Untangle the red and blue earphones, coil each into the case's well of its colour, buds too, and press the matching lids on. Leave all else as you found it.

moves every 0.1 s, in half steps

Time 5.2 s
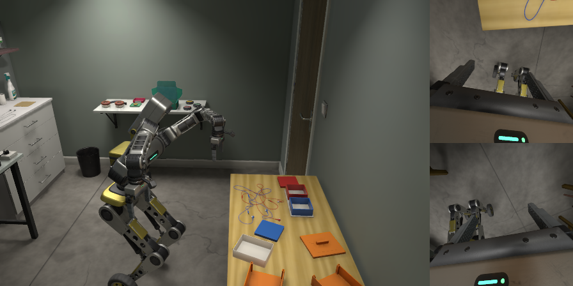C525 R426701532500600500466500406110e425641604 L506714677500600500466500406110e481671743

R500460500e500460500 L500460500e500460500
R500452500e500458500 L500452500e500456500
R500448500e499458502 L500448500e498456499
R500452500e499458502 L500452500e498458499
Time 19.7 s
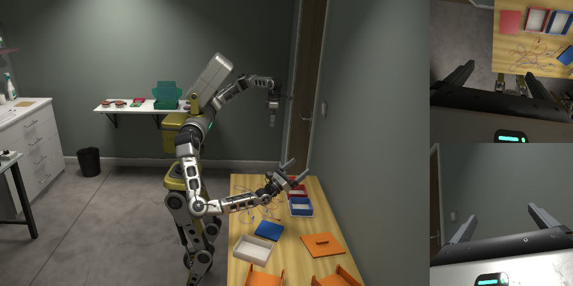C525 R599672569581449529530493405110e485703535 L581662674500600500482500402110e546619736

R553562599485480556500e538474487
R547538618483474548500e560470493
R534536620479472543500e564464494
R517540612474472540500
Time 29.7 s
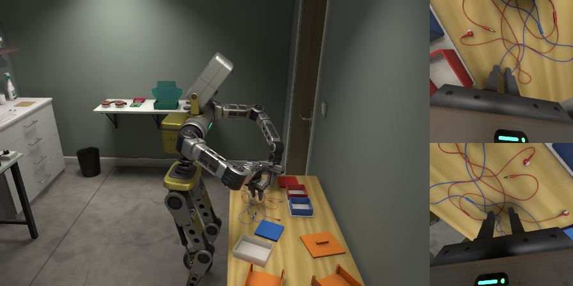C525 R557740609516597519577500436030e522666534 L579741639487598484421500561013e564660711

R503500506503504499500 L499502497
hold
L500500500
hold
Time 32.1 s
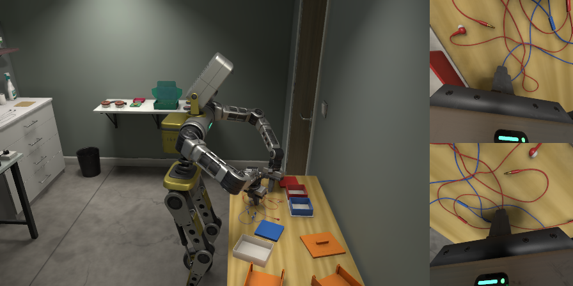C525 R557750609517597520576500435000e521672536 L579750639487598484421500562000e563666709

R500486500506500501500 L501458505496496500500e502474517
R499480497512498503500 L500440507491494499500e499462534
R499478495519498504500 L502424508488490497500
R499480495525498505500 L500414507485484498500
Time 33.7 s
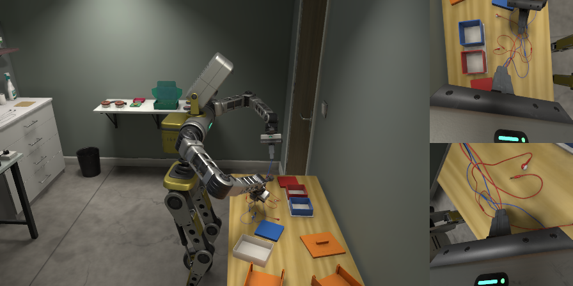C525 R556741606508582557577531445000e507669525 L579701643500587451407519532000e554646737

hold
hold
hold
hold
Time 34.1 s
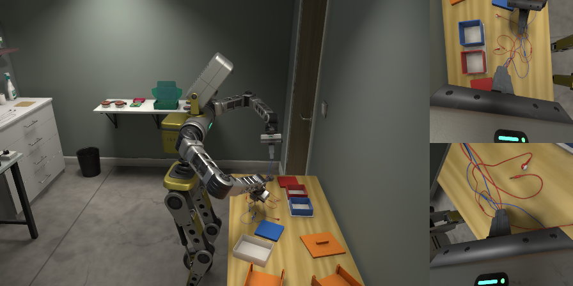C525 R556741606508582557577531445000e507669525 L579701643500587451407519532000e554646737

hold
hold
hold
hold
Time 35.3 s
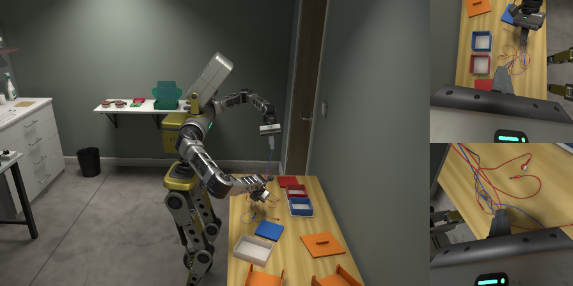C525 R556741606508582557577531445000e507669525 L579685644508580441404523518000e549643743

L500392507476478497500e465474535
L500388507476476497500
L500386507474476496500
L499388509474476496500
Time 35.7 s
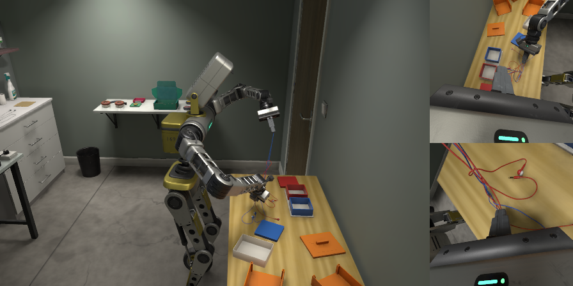C525 R556741606508582557577531445000e507669525 L579661646521568429404526496000e542638750

L499388509476478497500
L499386509475478499500e475476515
L499388509475478499500e477474512
L501394510476478497500e482478508
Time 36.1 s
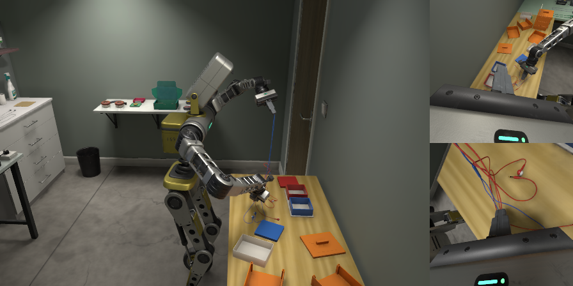C525 R556741606508582557577531445000e507669525 L578636648534554423406525475000e537634753

L502408508479480497500e486480504
L501428505483484497500e490482501
L500450504489490498500
L501470503494494499500
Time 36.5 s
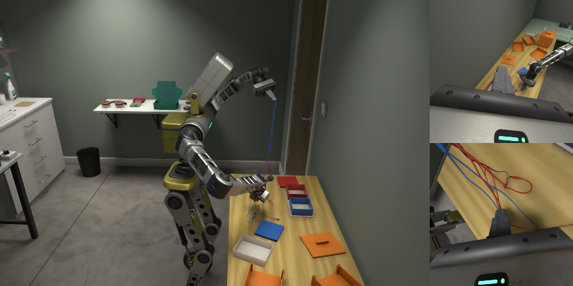C525 R556741606508582557577531445000e507669525 L579622649543545422410523463000e535630753

hold
L500498500
L500500500
hold
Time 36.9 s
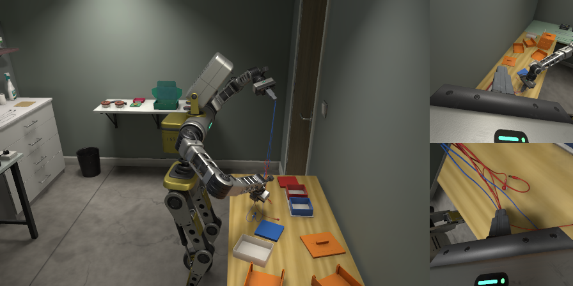C525 R556741606508582557577531445000e507669525 L579621649544544422410523462000e535630753

hold
hold
hold
hold
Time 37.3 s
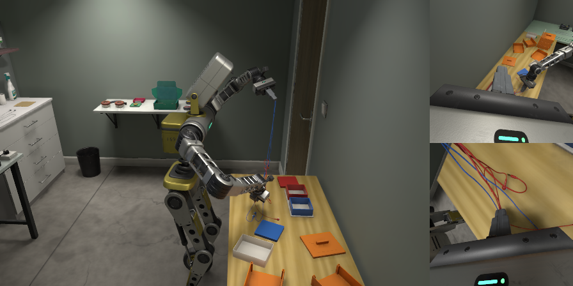C525 R556741606508582557577531445000e507669525 L579621649544544422410523462000e535630753

hold
hold
hold
hold
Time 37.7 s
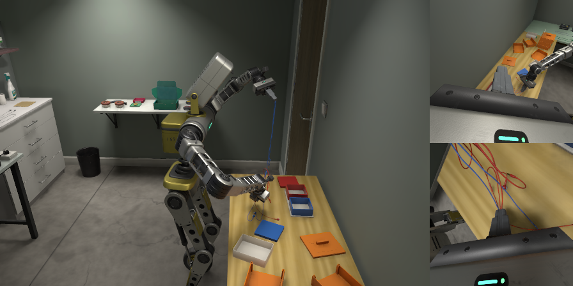C525 R556741606508582557577531445000e507669525 L579621649544544422410523462000e535630753

hold
hold
hold
hold
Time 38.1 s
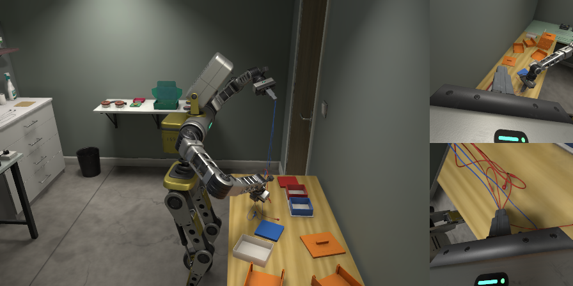C525 R556741606508582557577531445000e507669525 L579621649544544422410523462000e535630753

hold
hold
L500490500497498501500
L499478502496496500500
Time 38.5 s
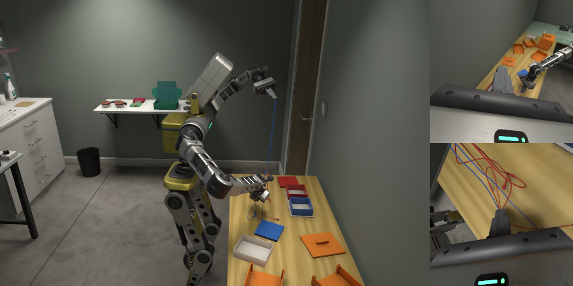C525 R556741606508582557577531445000e507669525 L579621649544544422410522462000e535629753

L499460502491492499500
L500440504487488499500
L501418505482482499500
L500402507479480497500e492464490
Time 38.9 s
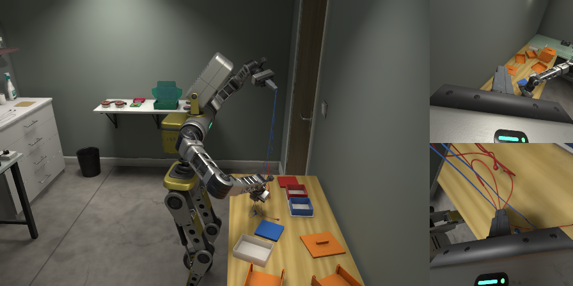C525 R556741606508582557577531445000e507669525 L579608650552536422415519452000e534626752

L499394506477478496500e488458488
L499392509476478497500
L499390509476478497500
L499390509474476496500
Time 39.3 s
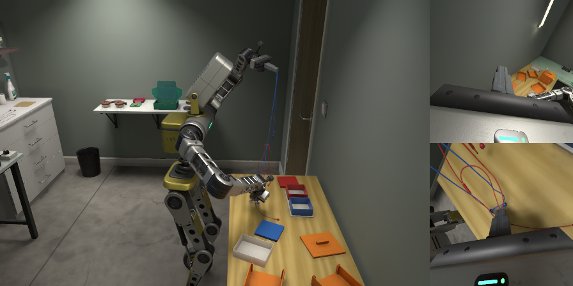C525 R556741606508582557577531445000e507669525 L579582652566520428426509434000e533617748

L499392509475478495500e489454475
L499392509476480490500e487456474
L501392510477484484500e489462475
L501394510479486481500
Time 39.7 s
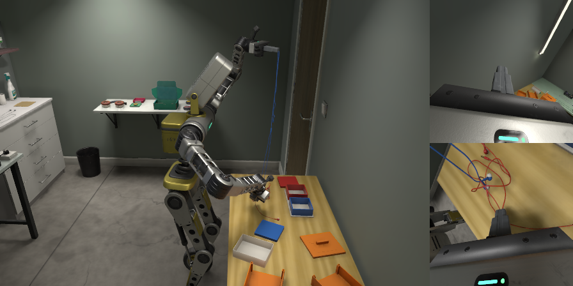C525 R556741606508582557577531445000e507669525 L579558654577501436436502423000e530607743

L499398509481488477500
L498404508481490473500
L499416506484492476500
L499434506488494481500e493482484
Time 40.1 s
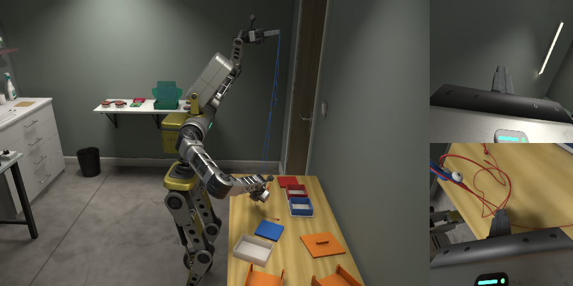C525 R556741606508582557577531445000e507669525 L578539656579481442442502419000e530602737

L500454504492496486500
L500472504494496490500
hold
L500498500
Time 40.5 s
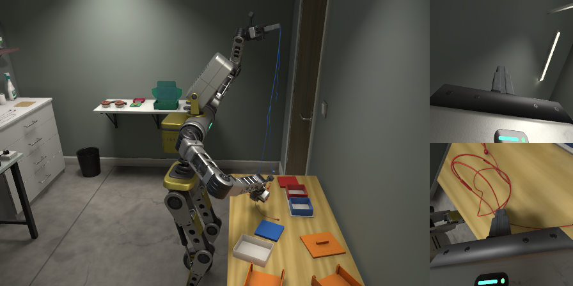C525 R556741606508582557577531445000e507669525 L578534656579474445444503417000e529600736

hold
L500500500
hold
hold
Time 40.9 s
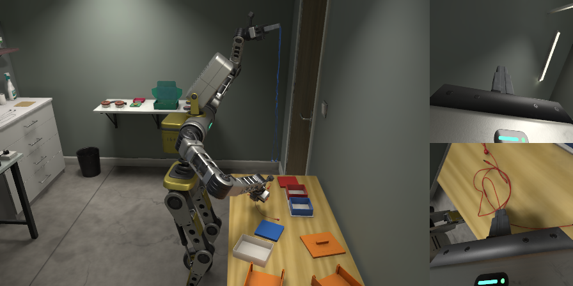C525 R556741606508582557577531445000e507669525 L578534656579474445444503417000e529600736

hold
hold
hold
hold
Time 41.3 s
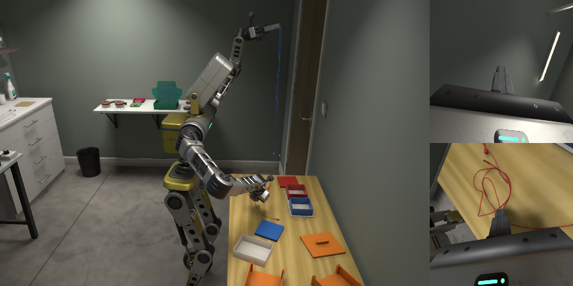C525 R556741606508582557577531445000e507669525 L578534656579474445444503417000e529600736

hold
hold
hold
hold
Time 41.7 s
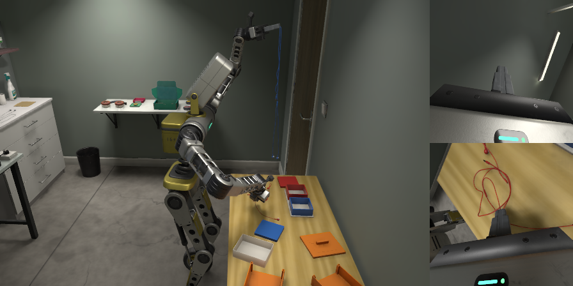C525 R556741606508582557577531445000e507669525 L578534656579474445444503417000e529600736

hold
hold
hold
hold
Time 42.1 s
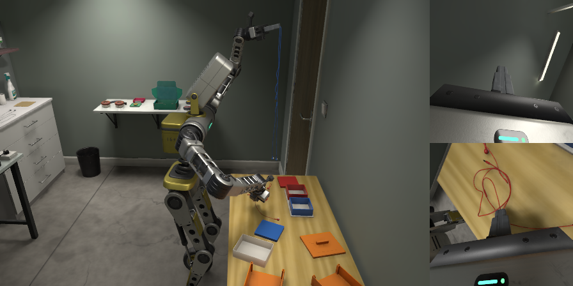C525 R556741606508582557577531445000e507669525 L578534656579474445444503417000e529600736

hold
hold
hold
hold
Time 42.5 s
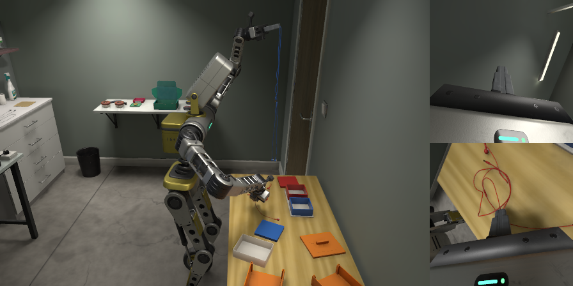C525 R556741606508582557577531445000e507669525 L578534656579474445444503417000e529600736

hold
hold
hold
hold
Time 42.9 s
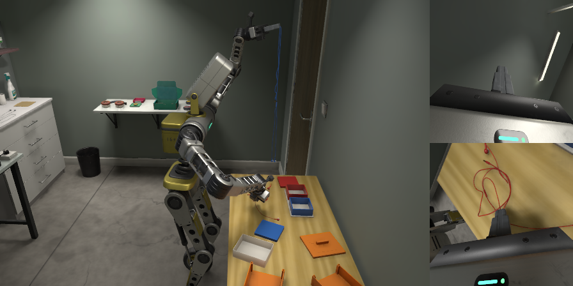C525 R556741606508582557577531445000e507669525 L578534656579474445444503417000e529600736

hold
hold
hold
hold
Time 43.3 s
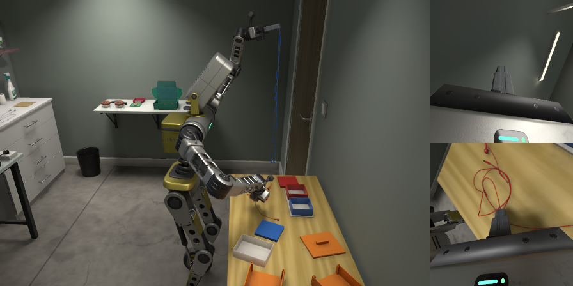C525 R556741606508582557577531445000e507669525 L578534656579474445444503417000e529600736

hold
hold
hold
hold
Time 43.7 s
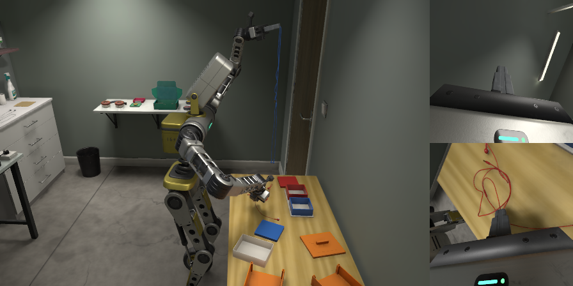C525 R556741606508582557577531445000e507669525 L578534656579474445444503417000e529600736

hold
hold
hold
hold
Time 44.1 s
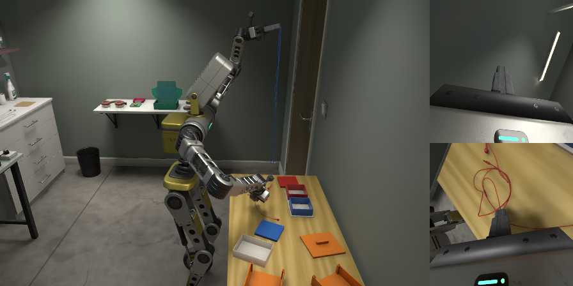C525 R556741606508582557577531445000e507669525 L578534656579474445444503417000e529600736

hold
hold
hold
hold
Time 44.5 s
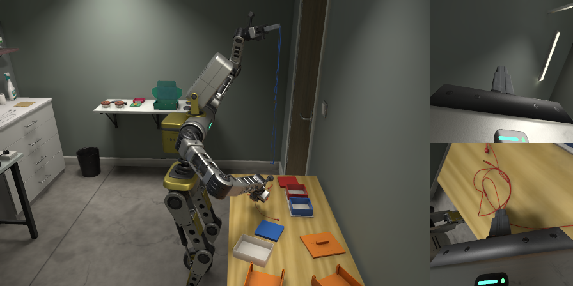C525 R556741606508582557577531445000e507669525 L578534656579474445444503417000e529600736

hold
hold
hold
hold
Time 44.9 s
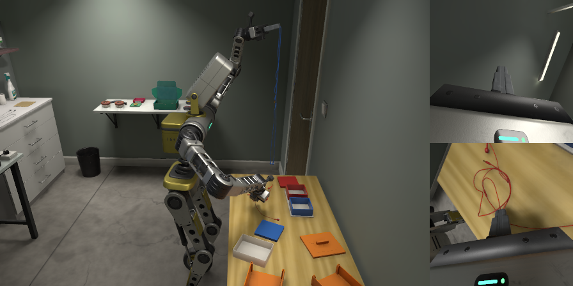C525 R556741606508582557577531445000e507669525 L578534656579474445444503417000e529600736

hold
hold
hold
hold
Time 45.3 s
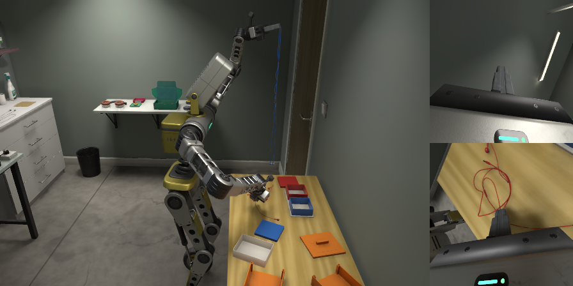C525 R556741606508582557577531445000e507669525 L578534656579474445444503417000e529600736

hold
hold
hold
hold
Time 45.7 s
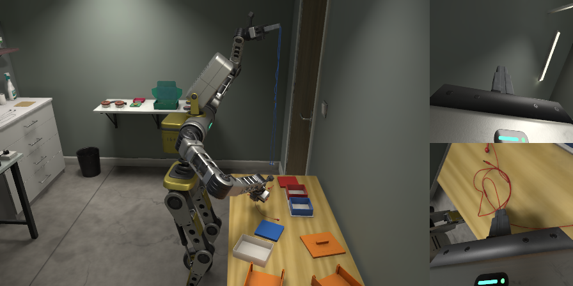C525 R556741606508582557577531445000e507669525 L578534656579474445444503417000e529600736

hold
hold
hold
hold
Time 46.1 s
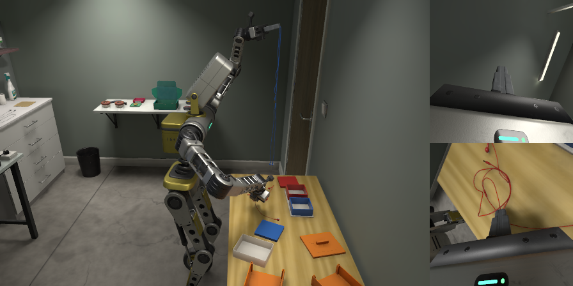C525 R556741606508582557577531445000e507669525 L578534656579474445444503417000e529600736

hold
hold
hold
hold
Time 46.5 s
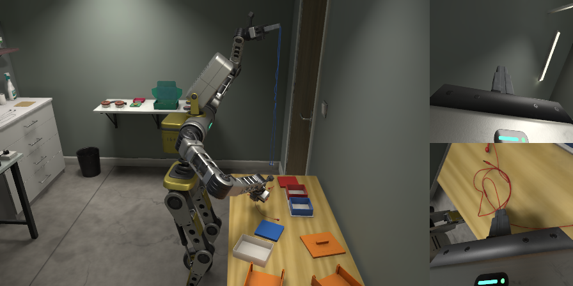C525 R556741606508582557577531445000e507669525 L578534656579474445444503417000e529600736

hold
hold
hold
hold
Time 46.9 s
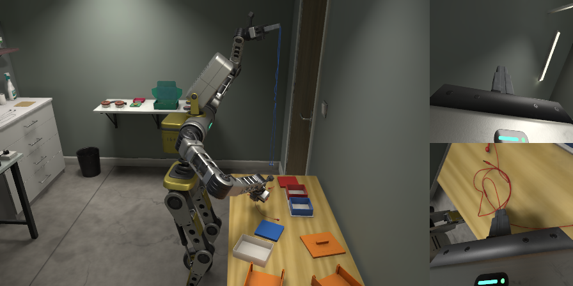C525 R556741606508582557577531445000e507669525 L578534656579474445444503417000e529600736

hold
hold
hold
hold
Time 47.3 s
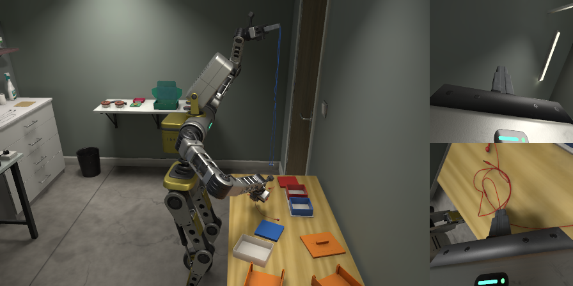C525 R556741606508582557577531445000e507669525 L578534656579474445444503417000e529600736

hold
hold
hold
hold
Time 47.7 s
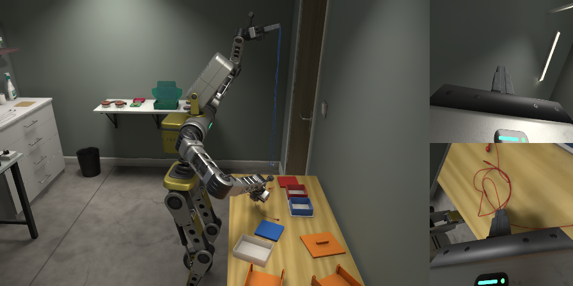C525 R556741606508582557577531445000e507669525 L578534656579474445444503417000e529600736

hold
hold
hold
hold
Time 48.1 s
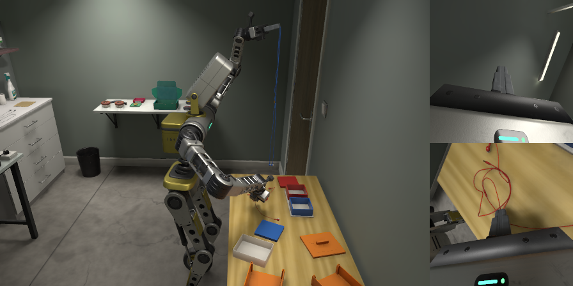C525 R556741606508582557577531445000e507669525 L578534656579474445444503417000e529600736

hold
hold
hold
hold
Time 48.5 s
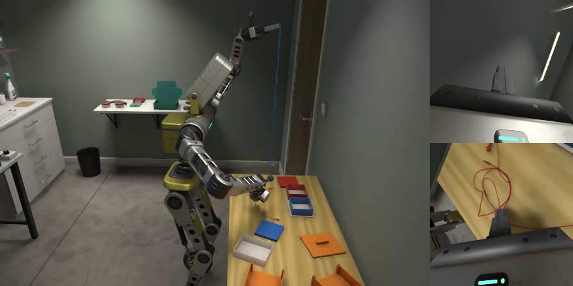C525 R556741606508582557577531445000e507669525 L578534656579474445444503417000e529600736

hold
hold
hold
hold
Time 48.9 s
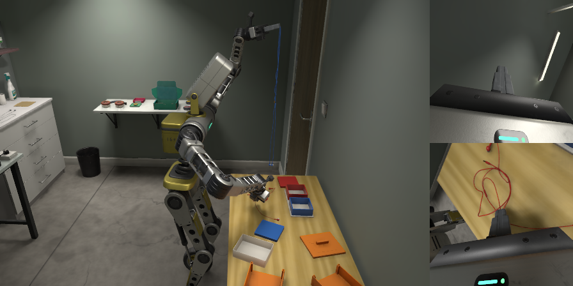C525 R556741606508582557577531445000e507669525 L578534656579474445444503417000e529600736

hold
hold
hold
hold
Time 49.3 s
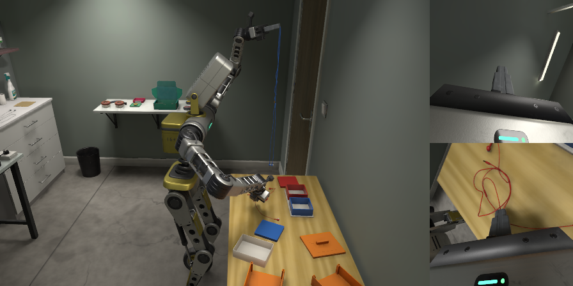C525 R556741606508582557577531445000e507669525 L578534656579474445444503417000e529600736

hold
hold
hold
hold
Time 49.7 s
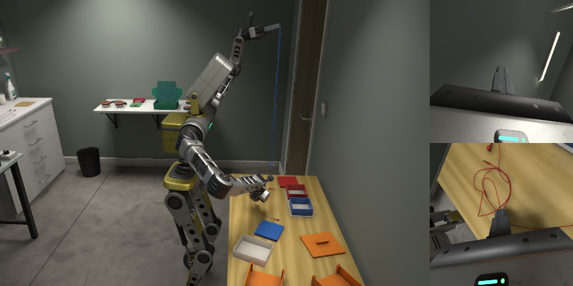C525 R556741606508582557577531445000e507669525 L578534656579474445444503417000e529600736

hold
hold
R500514500 L502500497
R500526500 L504502489500502500500
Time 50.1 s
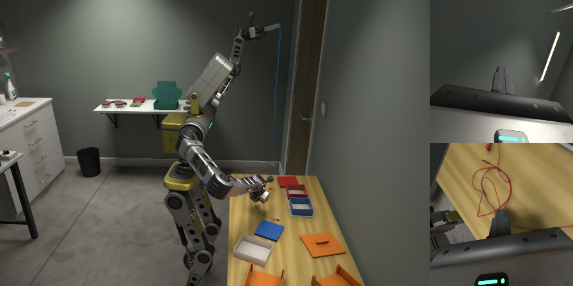C525 R556743606508582557577531445000e507670525 L579534656579474445443503418000e529600736

R499530502 L508506479
R499528502500500500524 L513508470500502500500
R500518500 L517512459499504502500
L521514449497506501500
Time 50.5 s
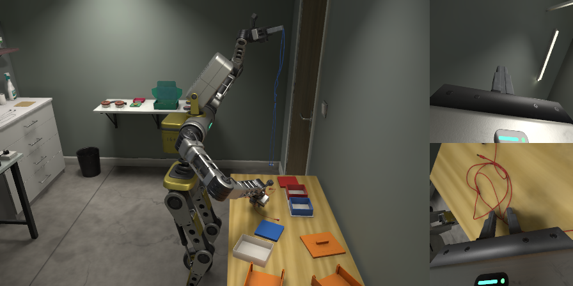C525 R556748606508582557578531445024e508673526 L582536648578474443441502419000e532600732

L525516438498506499500
L530520429500508500500e521492461
R501492498500502500500 L533522420500508500500
R504480498501506498500 L534522418498508499500
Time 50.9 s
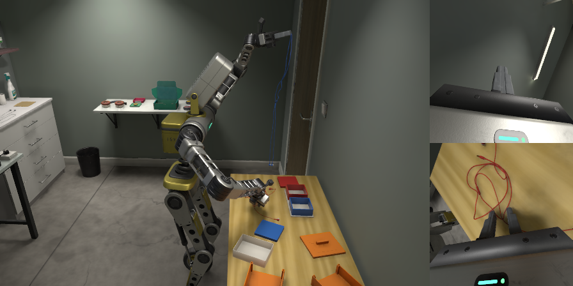C525 R556746606509582557577531444024e508672526 L588540632575474439437502422000e536598724

R508462495504510498500 L534524415497508501500
R509446493505514496500 L534522415499508502500
R513426489506520494500 L532520419500508500500e521500440
R517412487509524493500 L529520427498508499500e518502446
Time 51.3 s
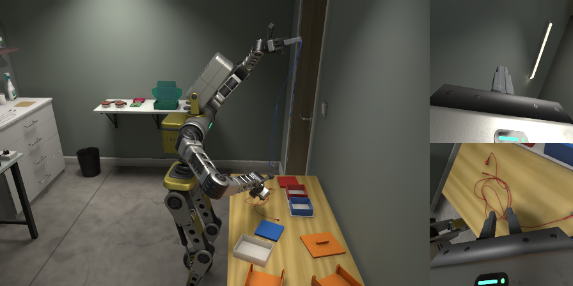C525 R559733604519579558570530436024e503668522 L595545614571474435432501426000e542599711

R521406480509526493500 L526518436498506499500
R526408476509528493540e463460476 L523516446500506500500
R532410470510530492540e466464482 L518512457
R536412463511530493540e464468483 L514508469499504502500
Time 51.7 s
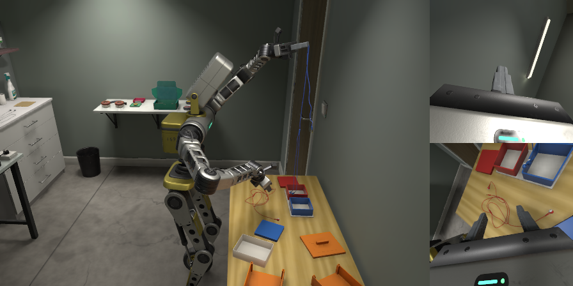C525 R564715599534574558559531425064e496660517 L600548604569474432430501429000e545600701

R539414458511530493540 L509506477
R540414456510530492535 L505504487
R539416458510530492500 L501500494
R538420460510530492500
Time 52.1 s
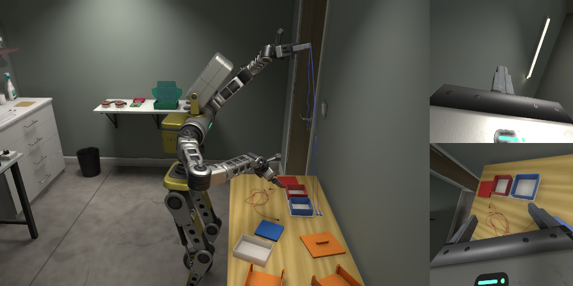C525 R573694589553567552540535415110e489654515 L601548601568474431429500430000e546600697

R533432464509526493500
R527446470506520494500
R519462479505514496500
R510478487506512501500
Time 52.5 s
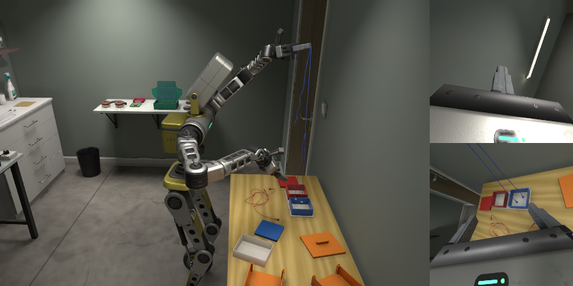C525 R578684583562563547529538412110e486652514 L601548601568474431429500430000e546600697

R505490496527530518500
R503498499550550537500
R499502502561560545500
R500500500562562548500
